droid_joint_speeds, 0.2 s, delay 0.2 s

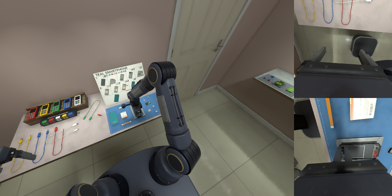R joints -14 51 -8 98 -19 42 -65, 458 -127 25, -10 0 -99, 99 0 -10, 9. L joints 31 4 -5 101 -17 63 -30, 324 470 225, 0 0 -100, 0 -100 0, 110. Torso joints 529. Base. Head -24 50. Camera 43 -30 736, 59 -26 -76, -40 -92 0

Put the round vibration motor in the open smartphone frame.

[0.01, -0.01, 0.00, 0.01, 0.00, 0.00, 0.00, 0.88, 0.00, 0.00, 0.00, 0.00, 0.00, 0.00, 0.00, 0.00, 0.000, 0.000, 0.000, 0.00, 0.00, 0.00]
